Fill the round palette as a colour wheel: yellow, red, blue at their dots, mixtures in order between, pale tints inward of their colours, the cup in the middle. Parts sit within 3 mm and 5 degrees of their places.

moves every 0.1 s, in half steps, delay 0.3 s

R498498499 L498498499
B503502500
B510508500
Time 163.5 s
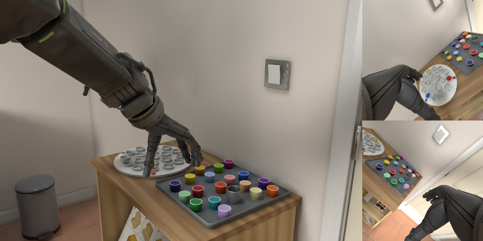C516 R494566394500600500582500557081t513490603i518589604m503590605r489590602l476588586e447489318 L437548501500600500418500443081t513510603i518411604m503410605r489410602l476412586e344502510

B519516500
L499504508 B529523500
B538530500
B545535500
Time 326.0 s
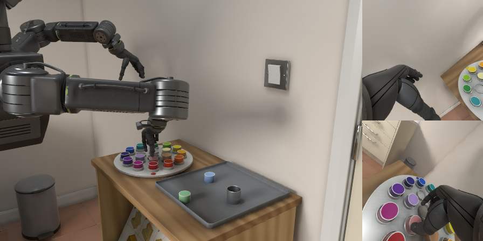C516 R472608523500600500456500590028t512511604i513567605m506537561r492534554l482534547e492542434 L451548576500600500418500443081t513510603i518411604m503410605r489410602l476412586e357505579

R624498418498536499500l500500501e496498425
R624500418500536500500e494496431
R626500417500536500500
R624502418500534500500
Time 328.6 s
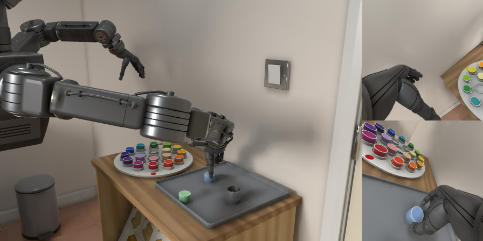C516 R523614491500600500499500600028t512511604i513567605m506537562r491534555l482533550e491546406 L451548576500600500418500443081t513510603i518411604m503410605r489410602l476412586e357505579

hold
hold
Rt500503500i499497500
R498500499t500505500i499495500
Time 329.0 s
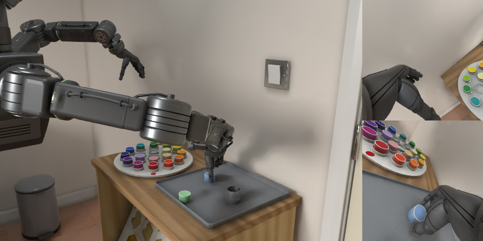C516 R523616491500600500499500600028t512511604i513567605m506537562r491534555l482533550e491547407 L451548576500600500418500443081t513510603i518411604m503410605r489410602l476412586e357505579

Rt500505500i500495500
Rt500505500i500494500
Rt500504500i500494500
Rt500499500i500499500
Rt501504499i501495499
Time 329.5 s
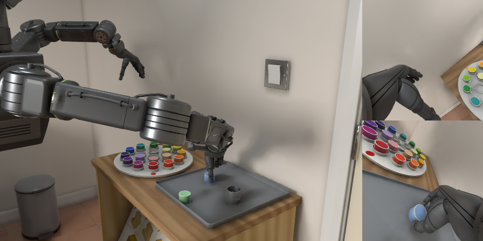C516 R523617491500600500499500600021t513516604i513562605m506537562r491534555l482533550e491547407 L451548576500600500418500443081t513510603i518411604m503410605r489410602l476412586e357505579

R498494499t501510498i502491498m500500498r500500498l500501498e502492505
R496486499t501513497i502488497m500500497l501500498
R493474501i501489497r500500498l501501498
R483458510t501512498i501488497m500500497r500500498l501501498
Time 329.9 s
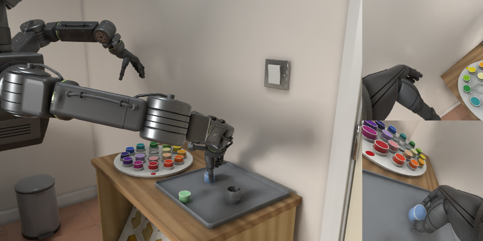C516 R523617491500600500499500600019t513516604i513560605m506537562r491534555l482533550e491547407 L451548576500600500418500443081t513510603i518411604m503410605r489410602l476412586e357505579

R466448525500498500500r500500498
R443448546500494500500m500500497r500500498l500500498
R417456568500488500500
R400470583500484500500m500500498r500500498l500500498e511480554
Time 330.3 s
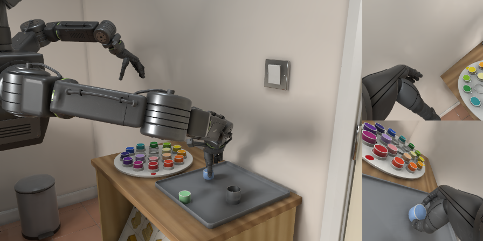C516 R521613492500600500499500600018t513518604i513559605m506537558r491534552l482534547e491545407 L451548576500600500418500443081t513510603i518411604m503410605r489410602l476412586e357505579

R391484590500482500500m500500498r500500498e511484569
R387492593500480500500e509488579
R385498592500480500500m500500498r500501498l500501499e506494582
R385498592500478500500e502500591
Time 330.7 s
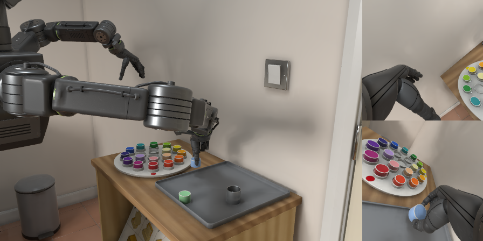C516 R510607502500600500494500600018t513518604i513559605m506537555r492534550l482534545e492541410 L451548576500600500418500443081t513510603i518411604m503410605r489410602l476412586e357505579

R385498594502478501500e498502592
R385498594502478501500e493502598
R385498594502480501500e487500601
R385500592500480500500
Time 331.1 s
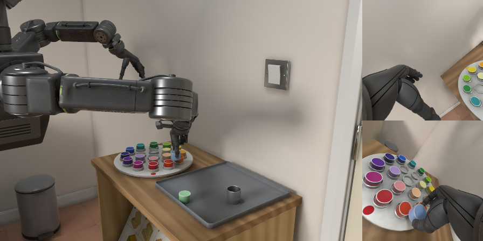C516 R493606516501600499483501599018t513518604i513559605m506537553r492535548l482535544e493539422 L451548576500600500418500443081t513510603i518411604m503410605r489410602l476412586e357505579

R386502590500482500500
R396508581500484500500
R412514568502488501500
R435520549502492501500
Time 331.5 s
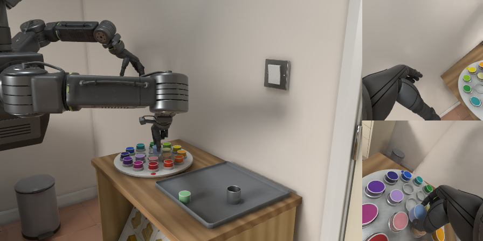C516 R475607531500600500472500596018t513518604i513559605m506537553r492535548l482535543e492539437 L451548576500600500418500443081t513510603i518411604m503410605r489410602l476412586e357505579

R458524530
R477518514
hold
hold
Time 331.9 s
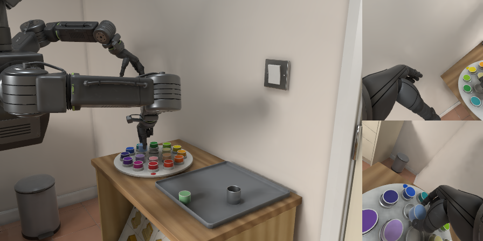C516 R462609542500600500466500594018t513518604i513559605m506537553r492535548l482535543e488542450 L450548576500600500418500443081t513510603i518411604m503410605r489410602l476412586e357505579

hold
hold
hold
hold
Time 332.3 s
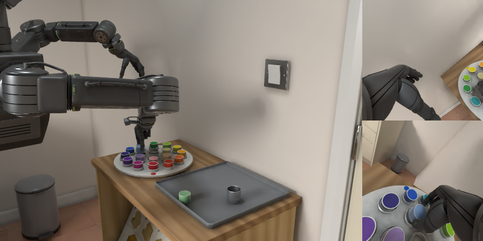C516 R460611543500600500465500594018t513518604i513559605m506537553r492535548l482535543e486543453 L451548576500600500418500443081t513510603i518411604m503410605r489410602l476412586e357505579

hold
R500498496
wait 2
R501502496e499498502
R501508498
R501516498
R501520498
R499522497
R499518497
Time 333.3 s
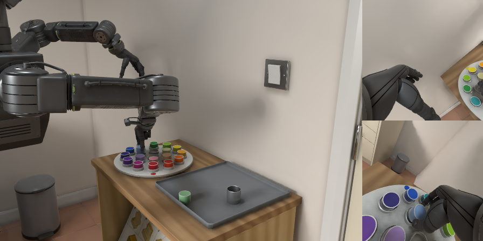C516 R461612543500600500466500594018t513518604i513559605m506537553r492535548l482535543e486543453 L451548576500600500418500443081t513510603i518411604m503410605r489410602l476412586e357505579

hold
hold
hold
R500502496t501509498i501491498m500501500r500501499l500500499
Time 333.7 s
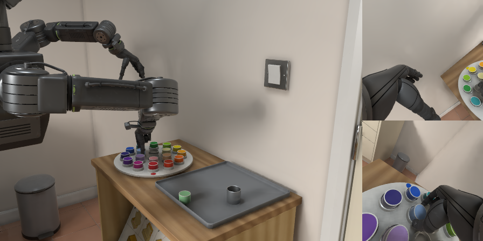C516 R461615543500600500465500594018t513518604i513559605m506537553r492535548l482535543e486545454 L451548576500600500418500443081t513510603i518411604m503410605r489410602l476412586e357505579

Rt500503500i500497500m500501500l500500499
Rt500499500i500501500m500499500r500499500l500500501
R499500497t500499500i500501500m500499500r500499501l500500501
R500490496t500498500i500502500
R501476492t500497500i500502500
R509458478t500495500i500505500m500500501r500500501l500500501
R518448460t500496500m500500505r500499503l501498502
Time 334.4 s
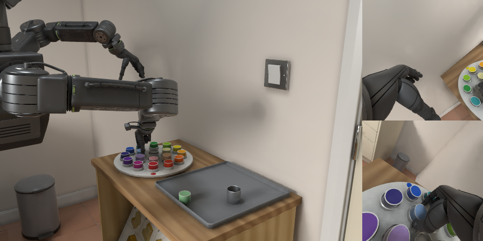C516 R461615543500600500465500594020t513516604i513561605m506537553r492535548l481535544e486546454 L450548576500600500418500443081t513510603i518411604m503410605r489410602l476412586e357505579

R534450427t500498500i500503500l500499502e529466428
R547460400m500500505l501498503e533468401
R558474379m500500505r500501503e532476379
R562486368r500501503l501499502e525484368
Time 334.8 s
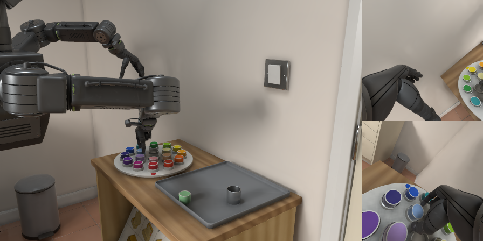C516 R462611541500600500465500594027t513512604i513565605m506537555r492534549l482534545e487543451 L450548576500600500418500443081t513510603i518411604m503410605r489410602l476412586e357505579

R562492363r500500503
R562498361l500500501
R562498361l500500501
R564500362r500500501l500500501
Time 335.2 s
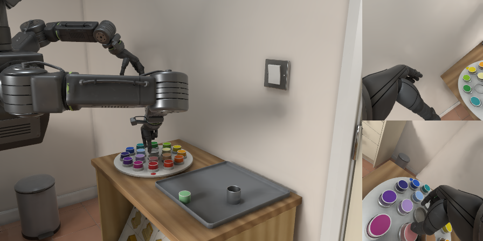C516 R470606525500600501466500594027t512511604i513566605m506537561r492534553l482532548e492538434 L451548576500600500418500443081t513510603i518411604m503410605r489410602l476412586e357505579

R564500362l500500501e479500371
R564500364
R564500364
R564500364
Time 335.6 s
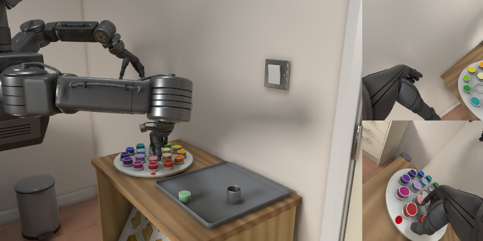C516 R480605504500600501466499594028t512511604i513566605m506537562r492534555l482532549e493538412 L451548576500600500418500443081t513510603i518411604m503410605r489410602l476412586e357505579

R564502362
R563506366
R556514378
R546520396e469496449
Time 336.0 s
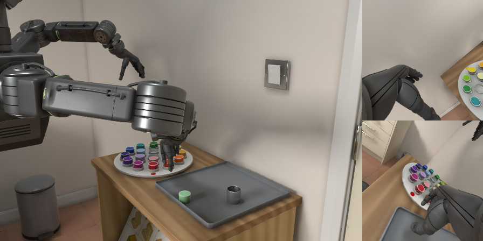C516 R490605484500600501466499594028t512511604i513567605m506537562r492534555l482532550e488539393 L451548576500600500418500443081t513510603i518411604m503410605r489410602l476412586e357505579

R533526425e480500470
R521528453
R510524476
R504514489498500499500
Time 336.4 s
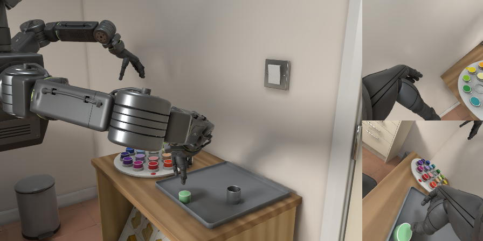C516 R499607465500600501466499594028t512511604i513567605m506537562r492534555l482532550e481539380 L451548576500600500418500443081t513510603i518411604m503410605r489410602l476412586e357505579

hold
hold
hold
hold
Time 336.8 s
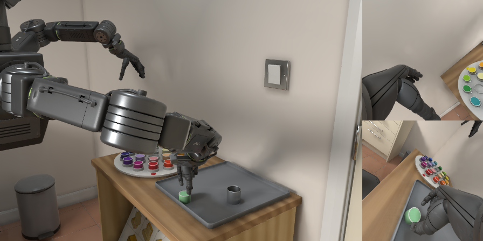C516 R502611459500600500465500594028t512511604i513567605m506537562r492534555l482532550e479540378 L451548576500600500418500443081t513510603i518411604m503410605r489410602l476412586e357505579

hold
R497498501
R497498503
hold
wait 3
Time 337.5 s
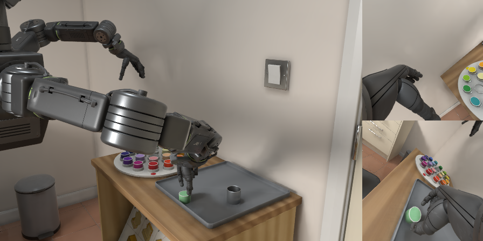C516 R502611459500600500465500594028t512511604i513567605m506537562r492534555l482532550e479540378 L451548576500600500418500443081t513510603i518411604m503410605r489410602l476412586e357505579

R496510500
R496520500
R496528499
R498530499
R498522499
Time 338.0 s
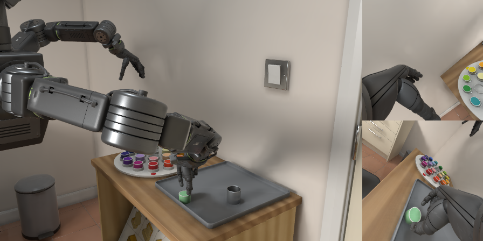C516 R502612459500600500465500594028t512511604i513567605m506537562r492534555l482532550e480540378 L451548576500600500418500443081t513510603i518411604m503410605r489410602l476412586e357505579

hold
hold
hold
hold
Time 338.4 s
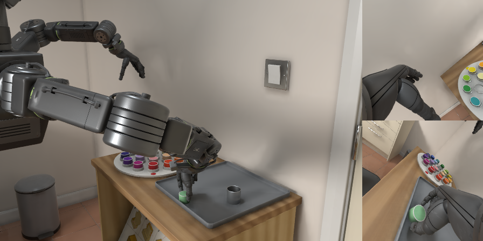C516 R502616459500600500465500594028t512511604i513567605m506537562r492534555l482532550e480541379 L451548576500600500418500443081t513510603i518411604m503410605r489410602l476412586e357505579

R498500499t500503500i500497500
Rt500505500i500495500
Rt500505500i500495500
Rt500505500i500494500
Rt500504500i500495500
Rt500499500i500499500
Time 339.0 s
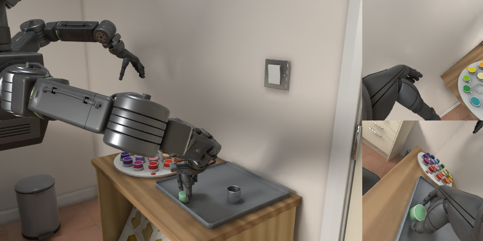C516 R502617459500600500465500594023t513515604i513563605m506537562r492534555l482532550e480541379 L451548576500600500418500443081t513510603i518411604m503410605r489410602l476412586e357505579

Rt500504499i500495499l500501500
R498496499t501509498i501490498m500500498r500500498l500501499
R497486501t501513498i502488497m500500497l501500498
R496474505t501512498r500500497l501500498
R490458520t501513498i502487497m500500497l501500498
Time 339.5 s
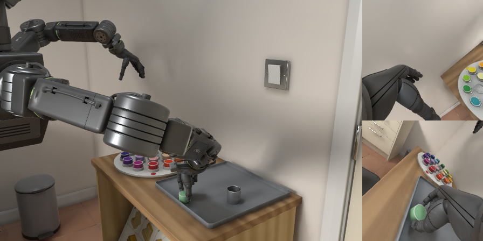C516 R502617459500600500465500594020t512516605i513560606m506537562r492534555l482532550e480541379 L451548576500600500418500443081t513510603i518411604m503410605r489410602l476412586e357505579

R484448541500498500500i501488497r500500498l500500498
R475448574500496500500m500500497r500500498l500500498
R464458604500492500500e541488568
R459472628500490500500t501513497m500500497r500500498l500501498
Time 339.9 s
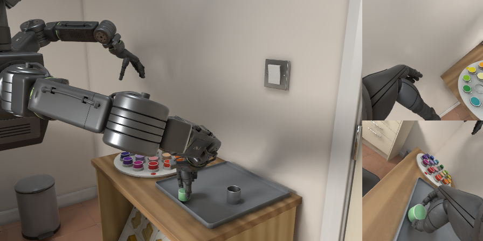C516 R501614460500600500466500594018t513517604i513559605m506537559r492534552l483533547e480541379 L451548576500600500418500443081t513510603i518411604m503410605r489410602l476412586e357505579

R454484641500488500500
R452492645500488500500m500500498r500500498
R451496644500488500500
R449498643502486501500e532504640
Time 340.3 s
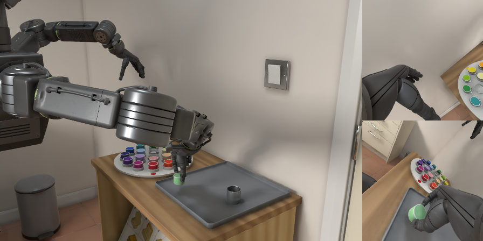C516 R497607473500600500462500593018t513518605i513559605m506537555r492534550l482533545e485539387 L451548576500600500418500443081t513510603i518411604m503410605r489410602l476412586e357505579

R449498643503486499500m500501499r499501499l500501499
R450498646503486499500
R450498646503486499500
R450498646502486501500
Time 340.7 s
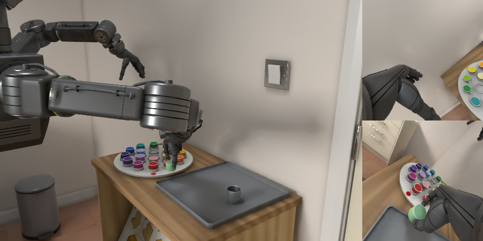C516 R490606495500600499456501590018t513518604i513559605m506537553r492534548l482534544e492540406 L451548576500600500418500443081t513510603i518411604m503410605r489410602l476412586e357505579

R451500644500486500500r500501499e478518651
R451500644503488499500e468514649
R451502642501490498500
R455508628503492499500
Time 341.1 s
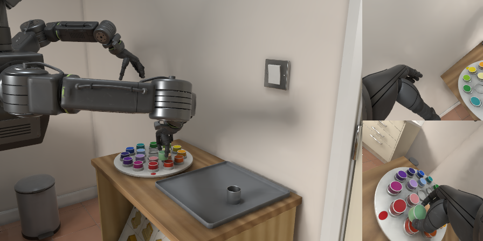C516 R483606518500600499449501586018t513518604i513559605m506538553r491535548l482535543e493541428 L451548576500600500418500443081t513510603i518411604m503410605r489410602l476412586e357505579

R462512610503492499500
R472520579
R482524551
hold
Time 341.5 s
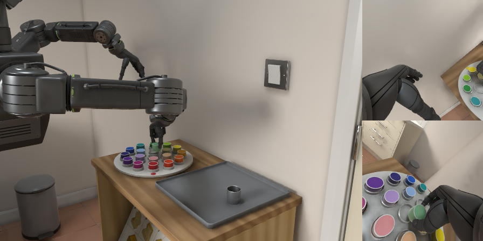C516 R476607540500600499444501583018t513518604i513559605m506538553r491535547l482535543e487544451 L451548576500600500418500443081t513510603i518411604m503410605r489410602l476412586e357505579

R496510509
R497504501
hold
hold
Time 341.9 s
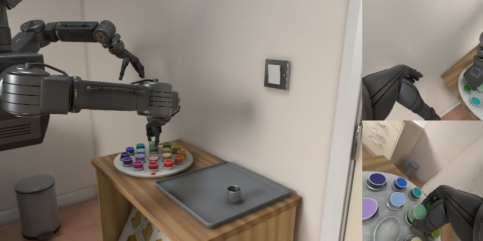C516 R472610551500600499442501582018t513518604i513559605m506538553r491535547l482535543e481548462 L450548576500600500418500443081t513510603i518411604m503410605r489410602l476412586e357505579

hold
hold
hold
R502498494
hold
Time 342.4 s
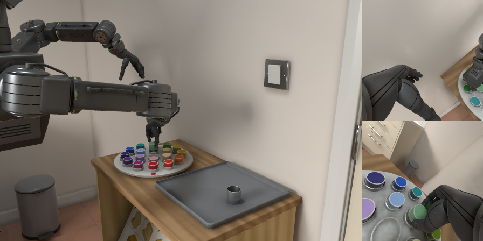C516 R472611551500600500442500582018t513518604i513559605m506538553r491535547l482535543e481548462 L451548576500600500418500443081t513510603i518411604m503410605r489410602l476412586e357505579

R502498494
hold
hold
hold
R499502497
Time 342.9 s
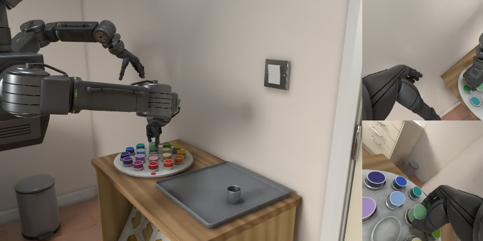C516 R472611551500600500442500582018t513518604i513559605m506538553r491535547l482535543e481548462 L451548576500600500418500443081t513510603i518411604m503410605r489410602l476412586e357505579

R501506498
R501514498
R501520498
R499520497
R499518497
hold
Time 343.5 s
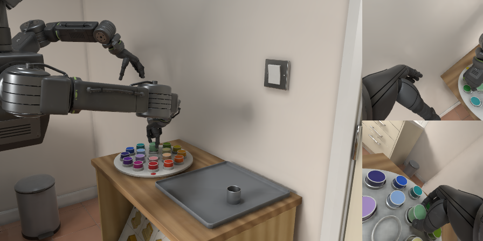C516 R473612551500600500442500582018t513518604i513559605m506538553r491535547l482535543e481549462 L451548576500600500418500443081t513510603i518411604m503410605r489410602l476412586e357505579

hold
hold
hold
hold
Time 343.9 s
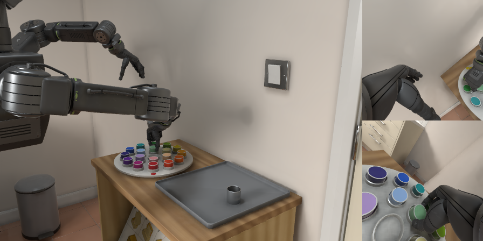C516 R473615551500600500442500582018t513518604i513559605m506538553r491535547l482535543e480551462 L451548576500600500418500443081t513510603i518411604m503410605r489410602l476412586e357505579

R499500497t500509498i501491498r500501500
R499502497t500503500i500497500r500501500
Rt500499500i500501500r500499500
R500498496t500499500i500501500r500499500
R500488494t500498500i500502500
R504474491t500498500i500502500
R514460476500502500500t500495500i500506500m500500501r500500501l500500501e520470478
R527452455500504500500t500493500i500508500m500499505r500498502l500499503
